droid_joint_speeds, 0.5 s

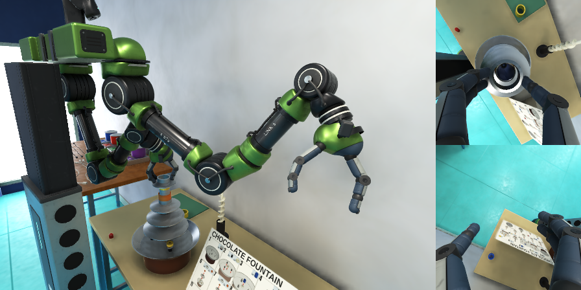R joints 75 52 93 -19 -108 147, 138 -827 593, -52 -4 -85, -38 90 19, 97, tips 0 -58 146, 12 56 147, -12 56 147. L joints -83 15 121 -40 -105 -163, 229 -188 405, 21 17 -96, 77 -64 6, 50, tips 0 29 148, 12 -36 148, -12 -42 147. Torso joints 725. Base. Camera -315 -952 810, 72 63 -28, 66 -75 2

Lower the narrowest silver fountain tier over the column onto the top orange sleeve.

[0.00, 0.00, 0.00, 0.00, 0.00, 0.00, 0.23, 0.000, 0.000, 0.000, 0.000, 0.000, 0.000, 0.000, 0.000, 0.000, 0.00, -0.08, -0.06, 0.02, 0.11, 0.09, 0.72, 0.000, 0.000, 0.000, 0.000, 0.000, 0.000, 0.000, 0.000, 0.000, 0.000, 0.000, 0.000, 0.000]
